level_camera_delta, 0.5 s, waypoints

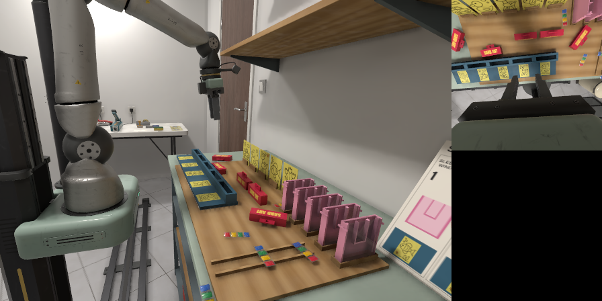R -35 86 790, 12 99 4, 30 0 -95, 36. Base. Camera 364, 1 26 97, 100 -3 0

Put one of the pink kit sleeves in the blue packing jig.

R663573405497500508500 B500500500
